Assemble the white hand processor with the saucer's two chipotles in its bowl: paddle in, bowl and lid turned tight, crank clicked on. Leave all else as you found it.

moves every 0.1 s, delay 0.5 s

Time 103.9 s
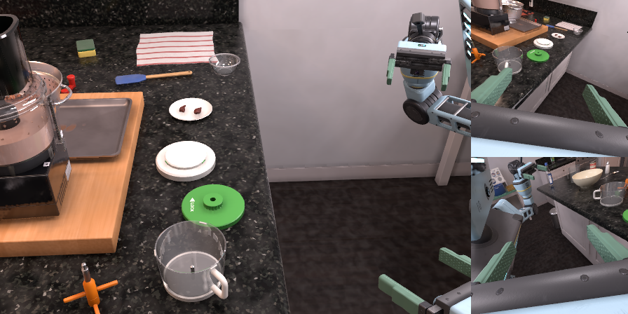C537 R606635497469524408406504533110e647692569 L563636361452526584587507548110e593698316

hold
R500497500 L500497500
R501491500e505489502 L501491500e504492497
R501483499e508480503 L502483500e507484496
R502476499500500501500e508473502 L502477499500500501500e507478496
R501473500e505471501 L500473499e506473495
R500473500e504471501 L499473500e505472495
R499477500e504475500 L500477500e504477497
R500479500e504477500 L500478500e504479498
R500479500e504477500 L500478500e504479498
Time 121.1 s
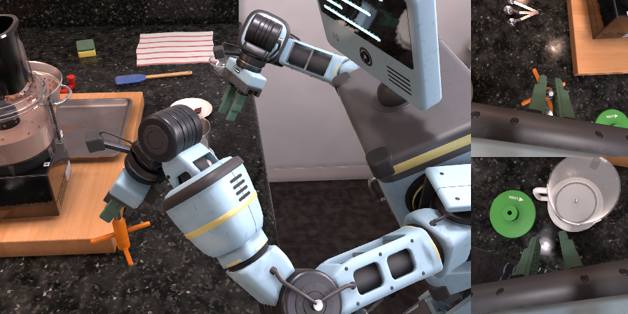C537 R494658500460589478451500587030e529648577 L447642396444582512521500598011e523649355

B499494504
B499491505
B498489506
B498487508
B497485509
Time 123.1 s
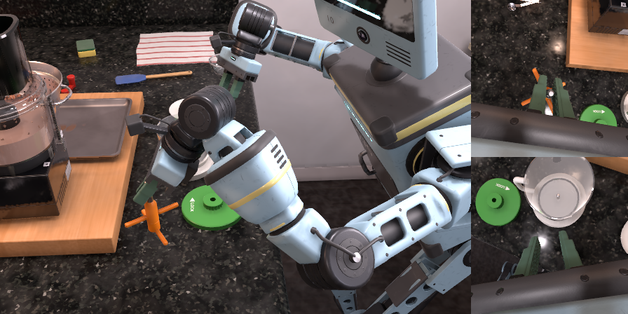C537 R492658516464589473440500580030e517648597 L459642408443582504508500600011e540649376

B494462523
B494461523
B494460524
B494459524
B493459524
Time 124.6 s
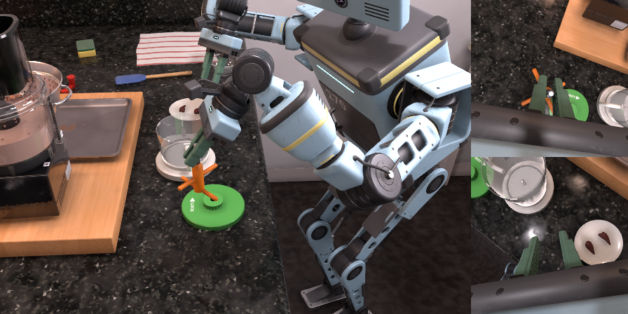C537 R482659548472589465421500562030e486648631 L477642434443582489482500598011e564649423

B494463522
B494464521
B494465521
B495466520
B495467520
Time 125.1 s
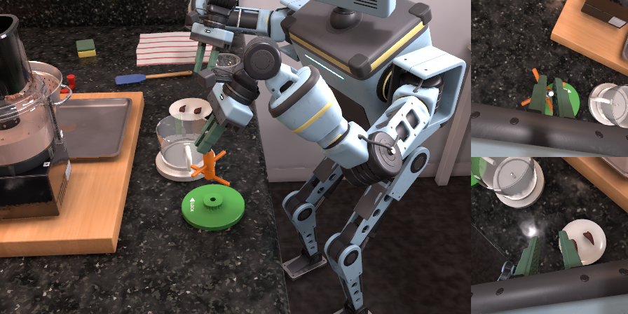C537 R477659557475589462416500554030e473648641 L482642444445582484473500596011e569649441

B495469519
B495470518
B495472516
B496473516
B496475515
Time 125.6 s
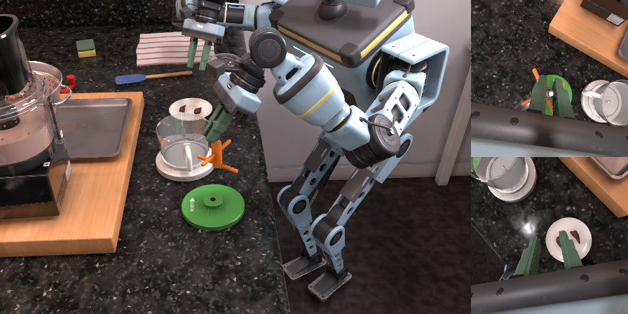C537 R471658566478589460412500548030e460648649 L486642453446582480466500594011e573649457

B496477514
B496479512
B497480511
B497482510
B497485510
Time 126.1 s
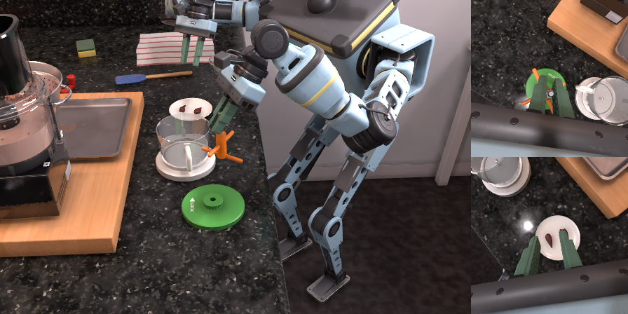C537 R466658572481589459409500542030e450648655 L488642460447582476460501592011e574649471

B498487508
B498489507
B499491505
B499493504
B499495503
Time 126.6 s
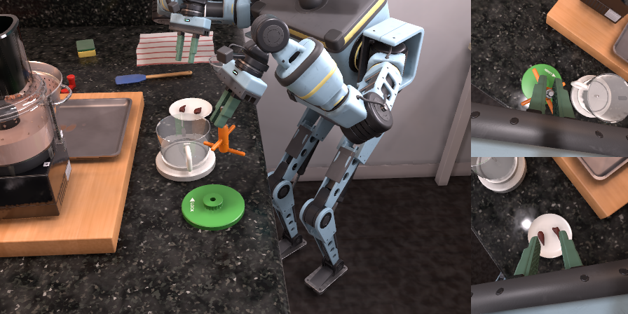C537 R462659577483589458407500538030e442648659 L489642466449582474456501590011e575649480

hold
hold
hold
hold
hold
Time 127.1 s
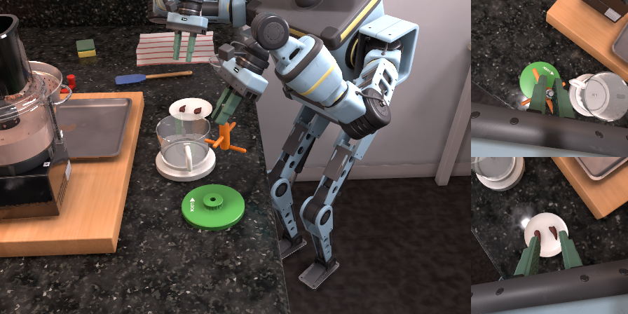C537 R461659578484589458407500536030e438648660 L490642468449582473454501589011e575649485

R499508500501497500503 L494500509
R499518499502494499500 L487501518500501500500
R497528498503491499500 L479501527
R496535498503489499500 L474501533500502500500
R496537498504488499500 L471501537
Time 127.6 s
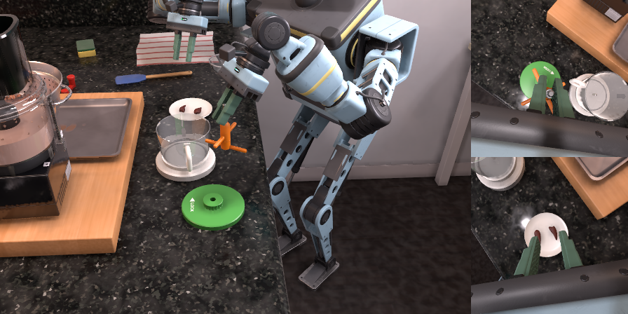C537 R461659578484589458407500536030e438648660 L490642468449582473454500589011e576649486

R497535498504489499500 L471502539500502500500
R497528498503491499500 L471502539
R498520499502493500500 L471502538500502500500
R499510500 L472503537
R500503500500499500500 L476507533500502501500
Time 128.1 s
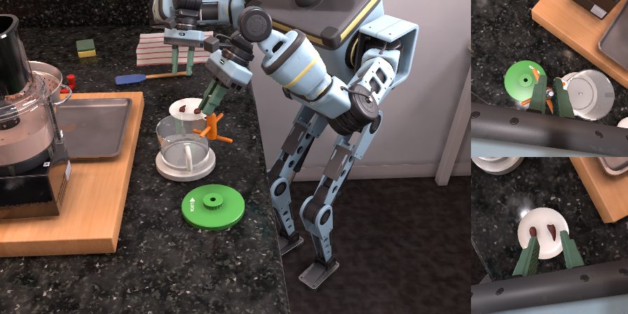C537 R459672577491591460402500522033e438654663 L481643481449582474456500590011e569648489

L485513520
L494517508
L499512501500500500500
hold
hold
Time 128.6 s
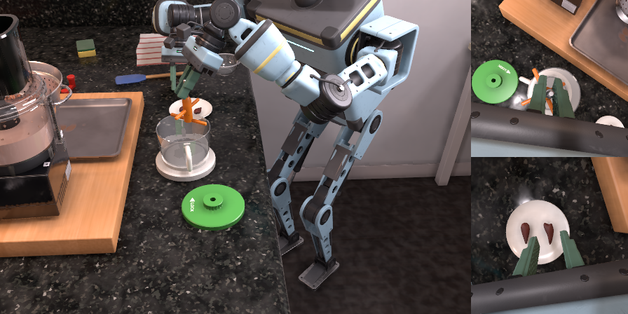C537 R458683577496593463400500509033e439661665 L465644501448582476458500591011e555646497

hold
R501510498 L500511501
R501521495 L499523502
R501527493 L498532502500500499500e503523499
R500525492 L498534503e503524500
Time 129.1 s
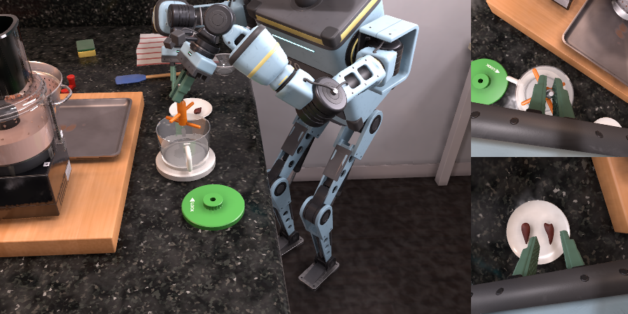C537 R458683577497593463400500509033e439661665 L463649505447582476459500591011e552649499

R500523492 L499533503
R500518493500501500476 L500527501
R500510496 L501521499
R500503498500500500500 L501516499
L500515500
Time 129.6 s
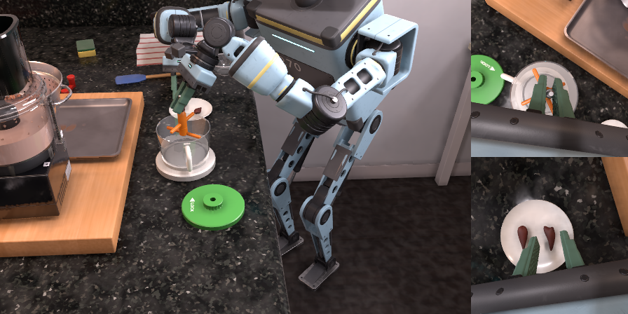C537 R459691574497593463400500509033e440664665 L462660506448582476459500591011e553654499

L499514500
L500509500
R499501500 L499509500
hold
hold
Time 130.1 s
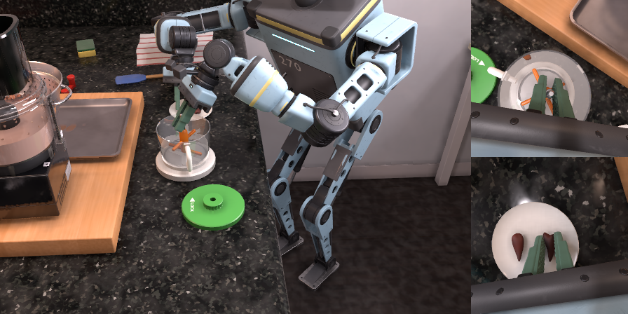C537 R459698572496593464400500510016e440668663 L463672506448582476459500591011e556663498

L499505500
L500502501500500498525
hold
hold
hold
R500499500 L501497500
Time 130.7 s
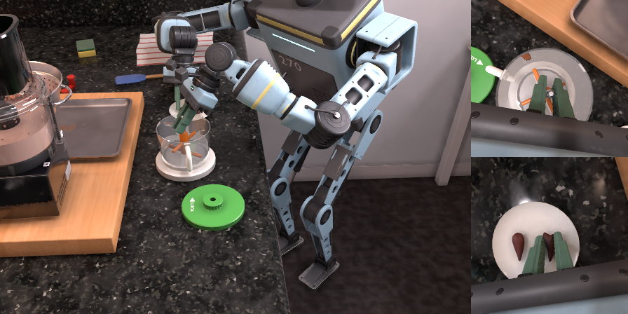C537 R459698572496593464400500510016e440668663 L463673506446581476459500591011e557665498

R500488500 L505489502
R500475498500499500500 L510478504
R500463490501496500500e495481483 L516466506
R501457480501493500500 L521459504500500500536e507472491
R502458468501489500500 L524464488501499500500e516473486
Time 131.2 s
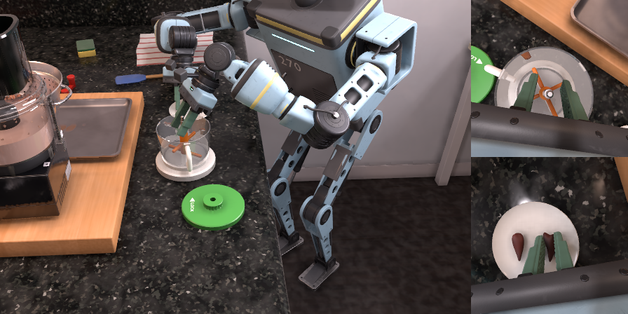C537 R458698572497593464400500510016e440668663 L463673507448582476459500591036e556665498

R502463460502486501500 L525474470e525476482
R502468455502485501500 L525491458501498499500e531487481
R502469454502484501500 L525503454e534497482
R502472453501483501500 L523515455500498499500e533510485
R501475452501483501500 L522524458
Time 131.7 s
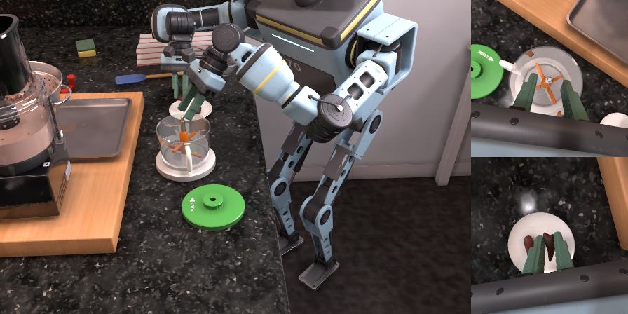C537 R459683568499593464400500504015e439661656 L469660509448582476459501591044e558657496

R501481450501482501500 L520531461500499500500
R502485450501482501500 L518534465500498500500
R502491454501484501500 L515534471
R500495460501486501500 L512532476
R499503469501489502500 L510529480500499500500
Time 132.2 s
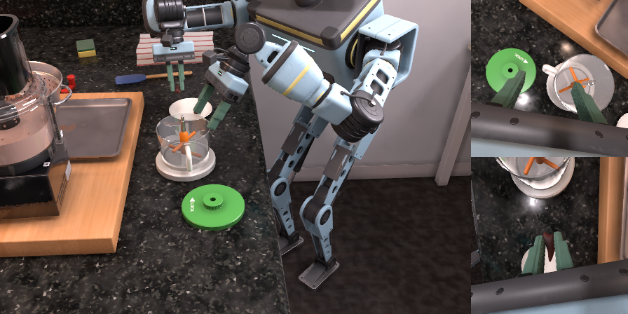C537 R460667547507595468402500479015e443649629 L481655490449582475457500590072e573652486

R500513482500494502500 L509525484
R499517493499498501500 L507518489
R498511499 L503508495
hold
hold
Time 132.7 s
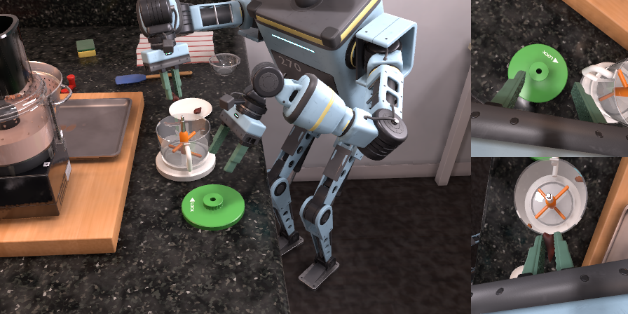C537 R461658520517595475415501447015e458638603 L491673470450583474454500589072e588662483

hold
R503503499502504500500
R506506498503508501500
R509508498504512502500
R511509498504515502500
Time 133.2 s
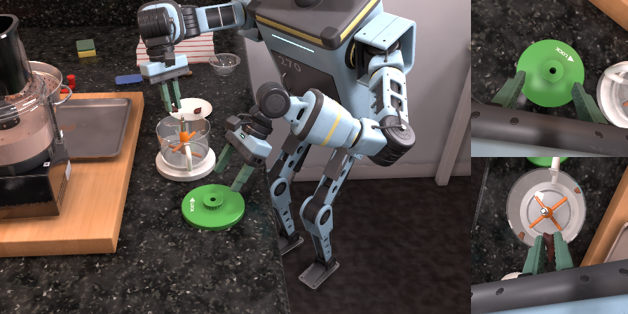C537 R461663515517596476419500442016e462639599 L494681465450583474454500589072e592666483

R512511497505516502500
R512512497505516502500
R512517498504515502500
R510524499504513502500
R506530499503508501500
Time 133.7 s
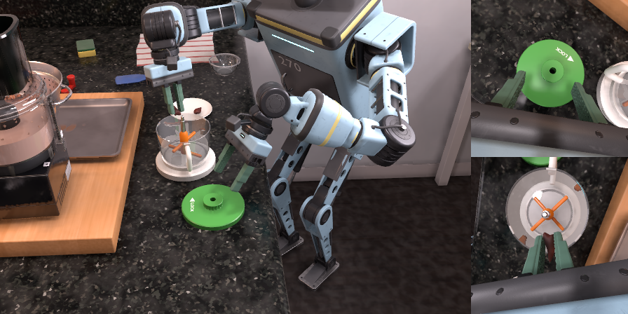C537 R463665515513597478413501451016e463639598 L494681465450583474454500589072e592666483

R502532499
R500529500
R499524501500500500512
R499524500
R498517499
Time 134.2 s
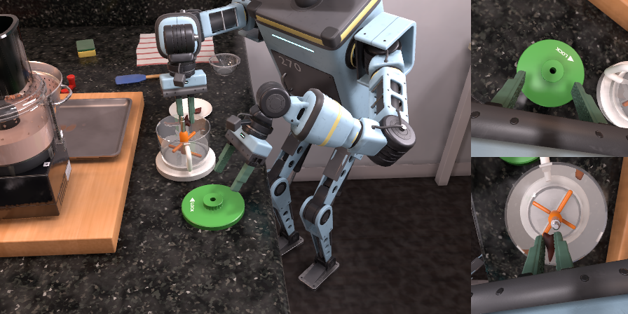C537 R469674513504599484403500477016e465642596 L494681465450583474454500589072e592666483

hold
hold
hold
R499504499
R499490499
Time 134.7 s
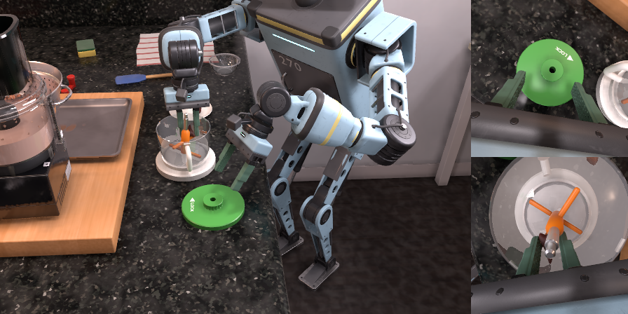C537 R469682513503599484402500480027e464647596 L494681466450583474454500589072e592666483

R500470499 L499500499
R500451501499500501505
R500446506499501501500
R500453512499503500500
R500477522498505500500
R501501531497507500500e468506533
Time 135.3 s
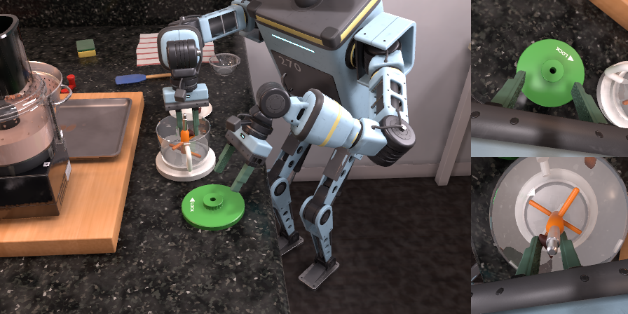C537 R469681513504599485402501480028e464646596 L494681465450583474453500589072e592666483

R501515538496508499500e463513540
R502519543496509499500
R503523547496510499500
R503522549495510499500
R502523550496511499500
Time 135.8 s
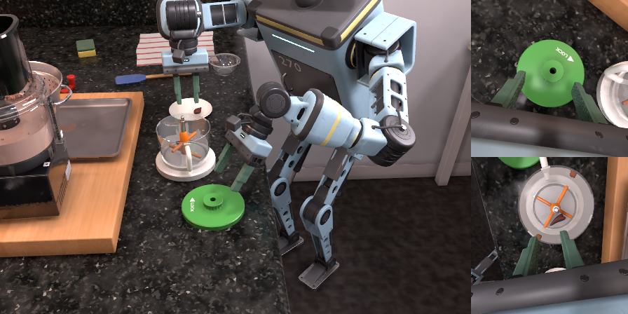C537 R470658518502598483401499484033e463634599 L494681465450583474454500589072e592666483

R502523551496511499500
R503523550496511499500
R502523550496511500500
R502521546496510500500
R502517537497508500500
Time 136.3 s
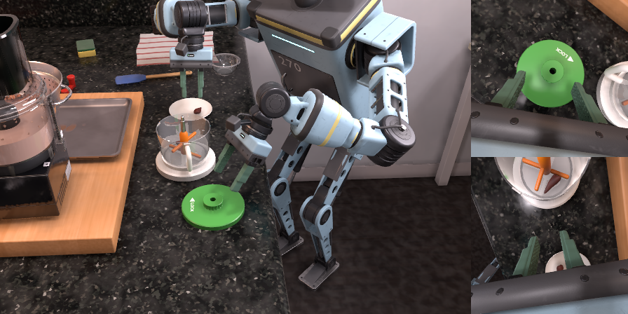C537 R471668541499597474400499501033e446644622 L494681465450583474454500589072e592666483

R502513526498505500500
R501507513499503500500
hold
hold
R500500500
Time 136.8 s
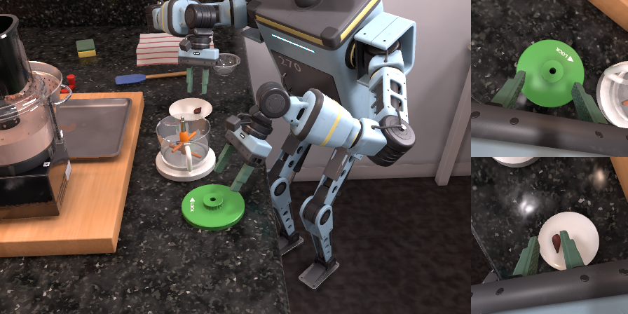C537 R472679567492594467402499521033e438653648 L494681465450583474454500589072e592666483

R499502500 L499502500
R498511496500501500500 L494511500
R498521492500503500500 L489520499
R497526490500503500500 L486526496500500499500
R497526490500503500500 L485526495
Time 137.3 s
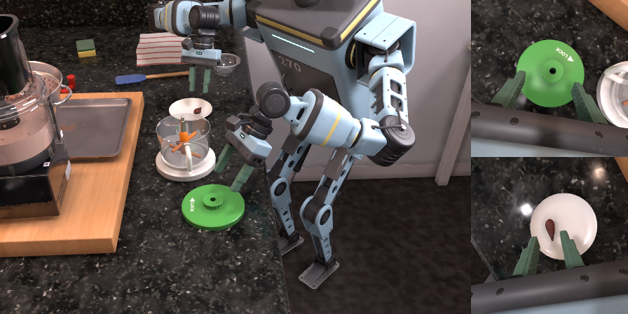C537 R472683574490593465404500527033e438655655 L494681465450583474454500589072e592666483

R498524491 L487522495
R498519493 L491516495
R499510496 L495510497
hold
hold
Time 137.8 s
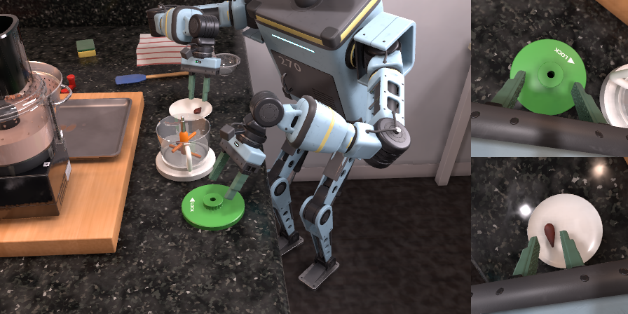C537 R471690571489593466405500530033e438659654 L490688465451583474454500589072e589669484

R500500501500500499477 L500500500500500500460
R500500500 L500500500500500500460
R500500500500500500500 L500500500500500500460
L500500500500500500460
L500500500500500500490
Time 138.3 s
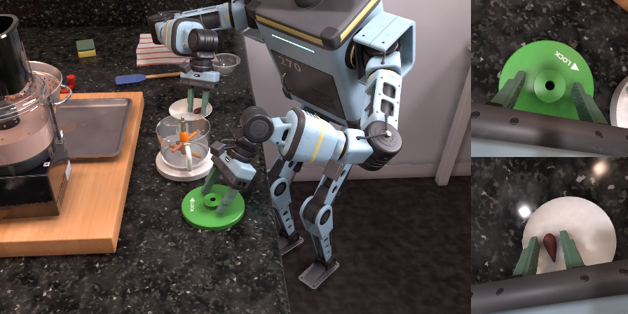C537 R470698568489593466405500531033e439663652 L485696463451583474454500589072e586671485

L500500500500500500490
L500500500500500500490
hold
hold
hold
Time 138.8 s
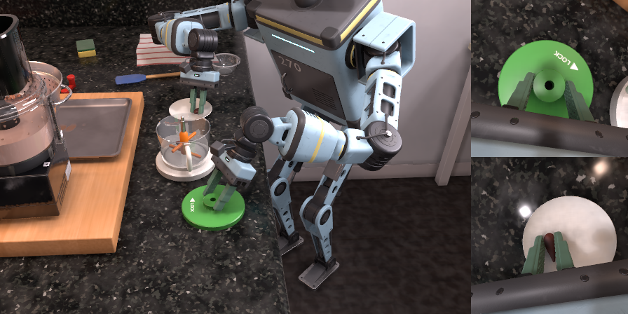C537 R470698568489593466405500531016e439663652 L485696463451583474454500589047e586671485

hold
R500488500e499490499 L500492500
R500474498500499500500 L500484500
R498463491500497500500 L500476500
R497459481501494500500 L501476501
R495459470502490500500 L500477501
R493463462502487500500 L500485500
R492466458501486500500 L500492500
R493468457501485500500
R493471455501484501500
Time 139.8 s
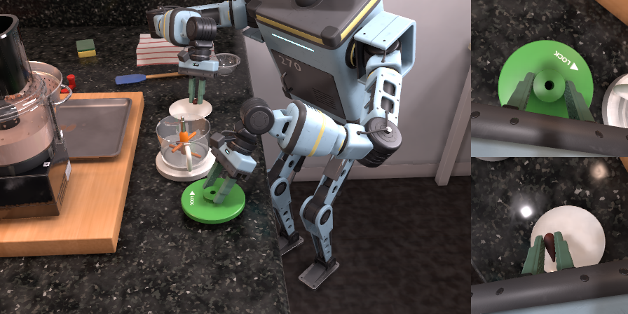C537 R470686566490594466404500528016e439658650 L485689463451583474454500589047e585669485

R492475453501484501500
R491480452501484501500
R491485452501484501500
R492490455501485501500
R492495459500487501500
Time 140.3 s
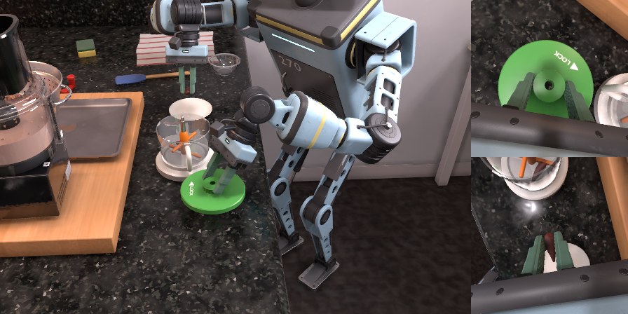C537 R466667545500595468400501503016e442647631 L485683463451583474454501589047e584665484

R493501468500489501500
R496512481500494501500
R498517492500498501500
R498513498
hold
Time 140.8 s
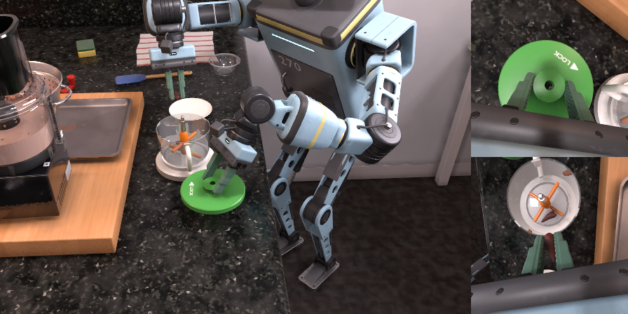C537 R462659522508596472403501476016e454638608 L485683463451583474454501589047e584665484

R500500501500500500500
hold
R500502499501500500500
R501508497504500501500
R502516496507500503500
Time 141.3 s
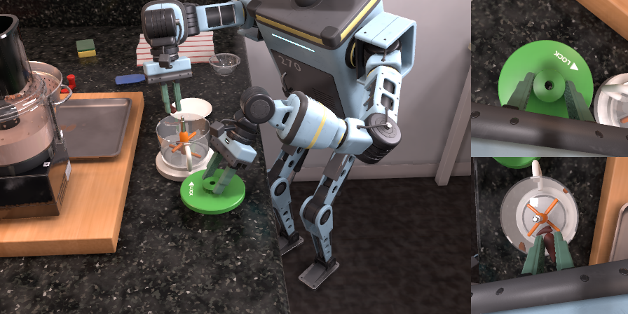C537 R460663513510596473406500466016e461637600 L485683463451583474454500589047e584665484

R502525495509500504500
R501532496508500503500
R501534498
R500531500501500501500
R499524500
R500516500500500500512
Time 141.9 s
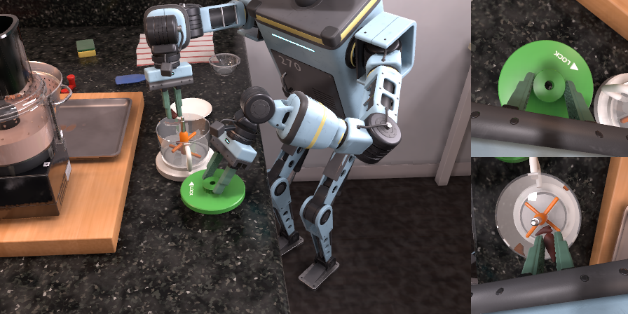C537 R461668512508598480406500466016e464637597 L485683463451583474454501589047e584665484

R501508500
hold
hold
hold
R500500500
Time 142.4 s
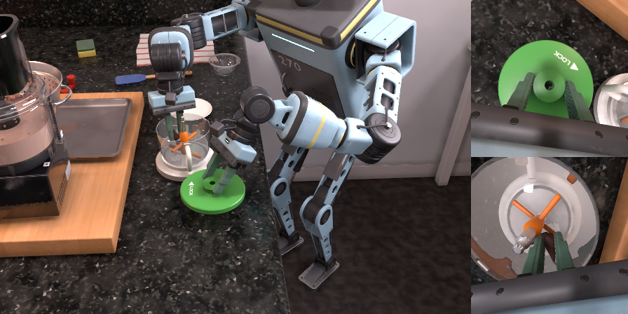C537 R461683511505599486406500466016e467644594 L485683463451583474454500589047e584665484

hold
hold
R500487500 L499487500
R500473500 L499473501
R500458500 L500459502
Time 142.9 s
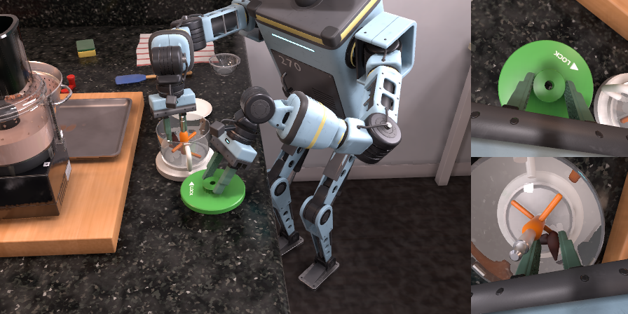C537 R461685511505599486406500466028e466645594 L485683463451583474454500589047e584665484

R498453502500501500518 L500453504
R488457512498503500500 L495450512500499500500
R477469523496505499500 L490454522500498500500
R466482533495508498500 L483464534500497500500
R462490537494509498500 L480475542500497500500
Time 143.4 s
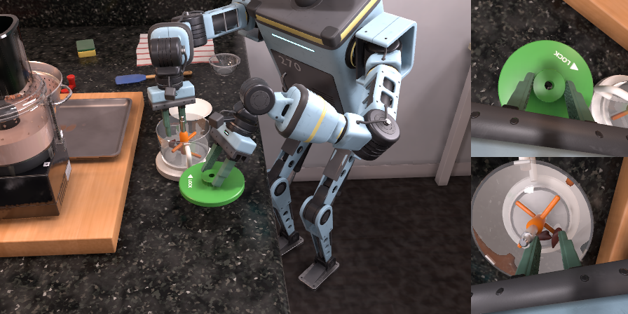C537 R461677511505599485406500466028e467642594 L485676463451583474454500589047e583662484

R461495539494509499500 L479485546500497500500
R462496539494509499500 L478490548500497500500
R462498539494509499500 L477494549500497500500
R461500539494509499500 L478497548500497500500
R461502538494510499500 L482506540500497500500
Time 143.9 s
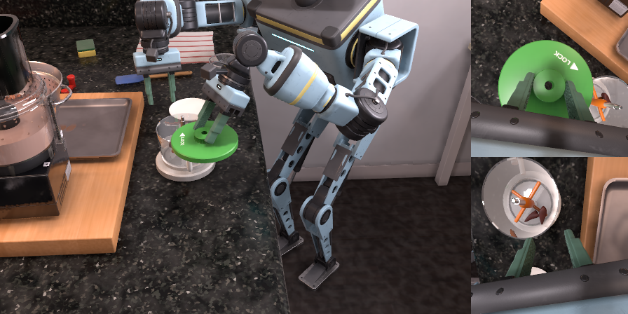C537 R451660522505598479403500474046e461634602 L480653475452583473451500587047e573650487

R461504538494510499500 L486515530
R461506537494509500500 L493522515500499500500
R462507537494509500500 L498523505
R462508537494509500500 L500515500
R461510538494509500500
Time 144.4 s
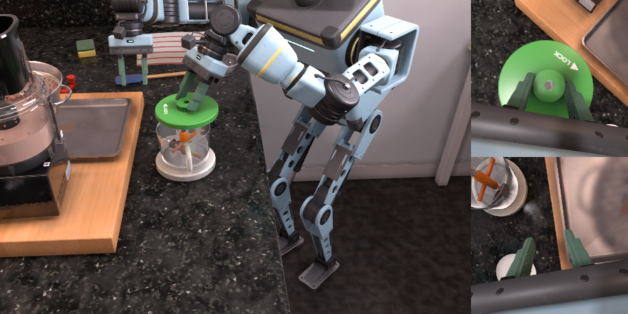C537 R432658541502595468401499490046e444639627 L470649498453583470446500584047e558645495

R461512539494509501500
R461512538494509501500
R462514537494509501500
R463516536494509501500
R463517536494509501500
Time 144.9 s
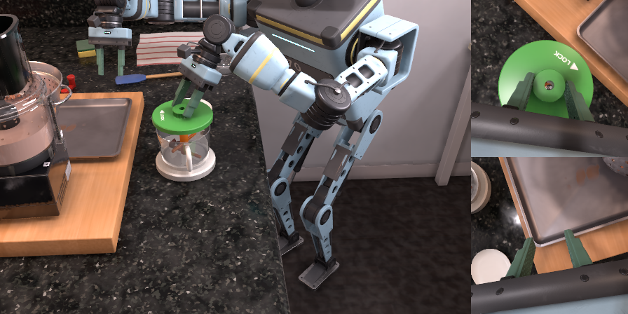C537 R409662563495590456400499509046e438645649 L466659506454583469445500583047e555649497

R463518537494509502500 L500500500
R463520536494508502500
R463522535494508502500
R464523534495508502500
R466521533495508502500
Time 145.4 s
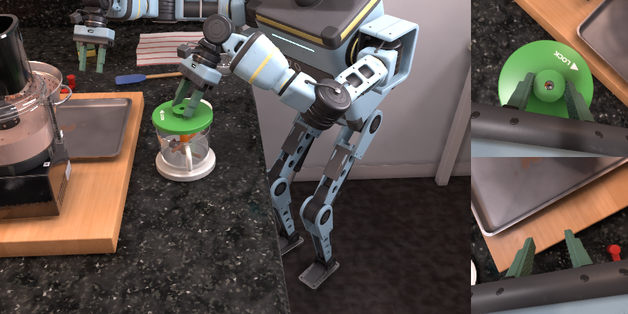C537 R388670583486584448403500526046e439652668 L466659506454583469445500583047e555649497

R473517527496507502500
R481512520497505501500
R490506510
hold
hold
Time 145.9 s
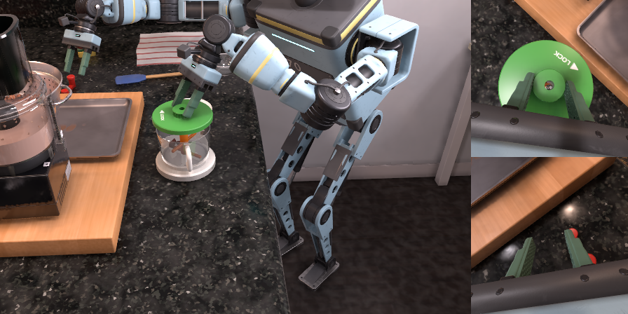C537 R369681603475578443408500540046e441657679 L466659506454583469445500583047e555649497

hold
R500500500
hold
R500505497500501500500 L500502502499500500500
R499512491500502500500 L499506504
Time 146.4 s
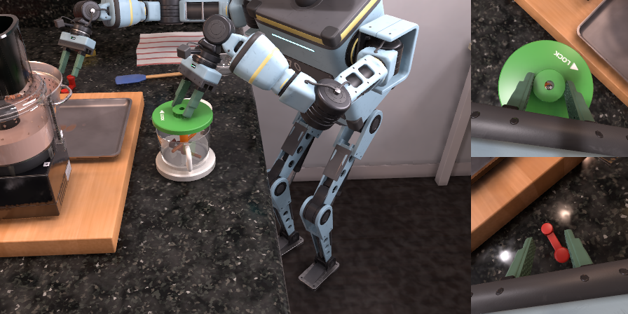C537 R362685610470575441411500546046e442659682 L466659506454583469445500583047e555649497

R498519486500502500500 L499510504499500500500
R496521484500502500500 L499511502
R494520485 L500512501
R494517487 L500514500
R496512492500501500460 L500515500
R498505497500501500460 L500513500
R499501499500500500460 L500509500
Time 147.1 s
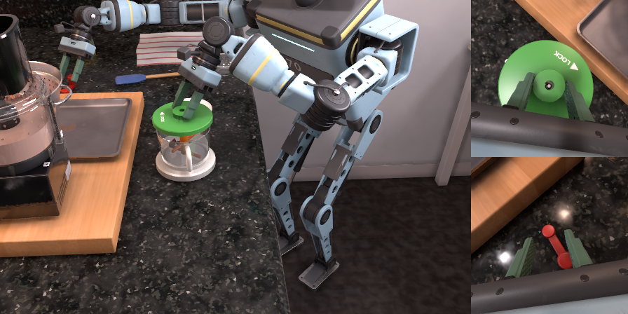C537 R361689607469576442412500547046e442661680 L466661507454583468445501583047e555651498

R500499500500500500472 L500505499
hold
hold
hold
hold
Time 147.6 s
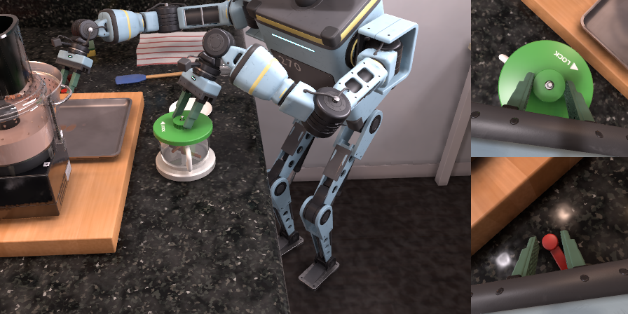C537 R359697601468576443413500549035e441664674 L466668507454583468445501583047e556655497

hold
L500507500499504499500
L500509500499508499500
L499509500500513499500
L499509500500517498500
R499501499 L499509500500519498500
L499509500500519498500
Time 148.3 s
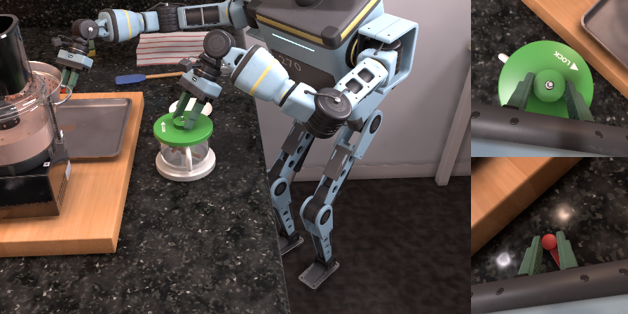C537 R359697601468576443413500549023e441663674 L466668507453582468445501584047e556655497

L499509500500519498500
L499509500500519498500
L499509500500520498500
L499509500500520498500
L499509500499520498500
